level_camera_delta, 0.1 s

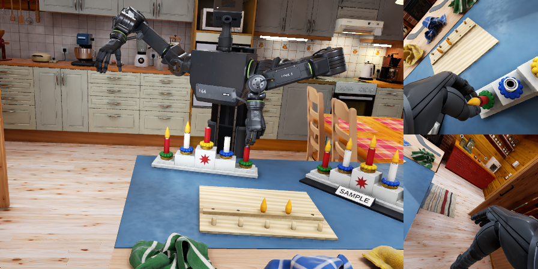R -335 144 1372, 0 100 0, -42 0 -91, 81, tips 13 -10 103, 18 89 104, 3 90 105, -11 90 102, -24 88 86. L 194 349 1236, -3 92 38, -8 -38 92, 13, tips 13 -26 105, 20 -52 105, 5 -51 105, -8 -34 51, -17 -33 47. Base. Camera 480, 2 26 96, 100 -7 0

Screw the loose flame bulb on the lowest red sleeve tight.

R500500500 L498501498499580500487t501485495i499507498m500507497r500500498l500500499
